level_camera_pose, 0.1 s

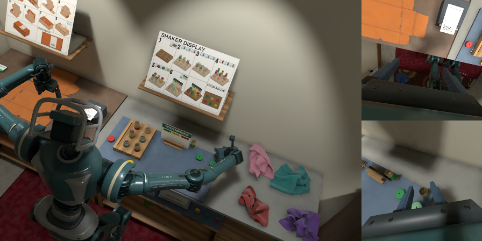R 404 1455 1018, -19 70 69, 96 0 27, 42. L -527 1264 1138, 0 100 0, 92 0 -39, 110. Base. Camera 1566, 9 77 63, 99 -12 0
R601864504481570569596500527042 L368816535500600500592500461110 B500500500

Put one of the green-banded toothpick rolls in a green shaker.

R601866504481570569596500527042
